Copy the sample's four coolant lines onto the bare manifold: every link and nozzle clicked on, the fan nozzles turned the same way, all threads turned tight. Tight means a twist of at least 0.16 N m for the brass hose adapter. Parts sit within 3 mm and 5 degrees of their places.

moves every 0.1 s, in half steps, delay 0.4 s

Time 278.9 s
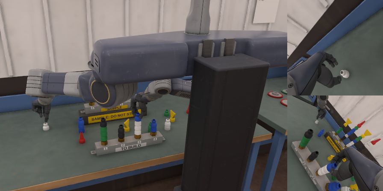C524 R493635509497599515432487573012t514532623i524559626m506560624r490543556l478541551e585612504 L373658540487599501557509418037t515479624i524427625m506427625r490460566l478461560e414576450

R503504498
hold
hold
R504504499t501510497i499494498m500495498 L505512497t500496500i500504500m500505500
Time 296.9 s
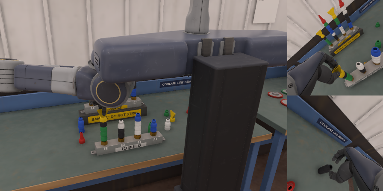C524 R585652618509599509491492599031t515523624i524570625m506569625r490540566l478539560e601594512 L456625495501600505530505405007t516465624i523442625m507444625r490457556l478458550e402559419

Rt499503500i500496500m500495500 L498450501t499512500i500487500m500485500r500501504l500501503e501456494
Rt500503500i500496500m500495500 L481452521500506503500r500502507l501502506
Rt500503500i500496500m500495500 L459470546501512504500l501501502
Rt500504500i500496500m500495500 L438504568501518504500r500500504l501502503
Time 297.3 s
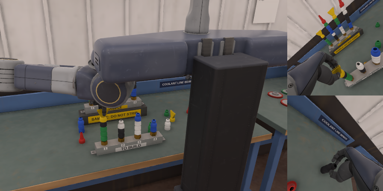C524 R584656618509599509490491599023t515526624i524565625m506563625r490540566l478539560e599595512 L456623495501600505530505405017t516470624i523437625m507438625r490457556l478459551e402556418

Rt500499500i500496500m500500499 L424532583500522507500t500501501r500500502l501501503e499510516
Ri500495500m500500499 L419548586501522509500r500500502e500516532
Ri500495500 L422554587502522510500r500500502e502526545
Rt501507499i499499499m500496499r500500499l500500499 L424560583504522509500r500500502l500500501e503532547
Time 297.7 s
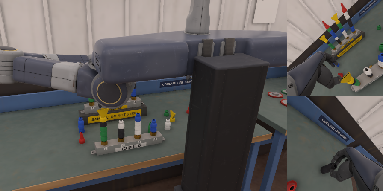C524 R585656618509599510490491599016t515528624i524560625m506559626r490540566l478539560e599595512 L448617505499600505522505403038t515479624i523427625m507427625r490459563l478461556e403551417

R502496496t502515497i499498498m500493498r500500497l501501498 L428564578503520508500l500499501e506540550
R502476496t501511498i499500499m500496499l501500497 L443570562502516506500
R499454496i499497499m500495498r500500497l501501497 L461574542503512505500e510550542
R492430486500498500500t500509498i499496499m500494497r500500497 L479560519r500501500e507540524
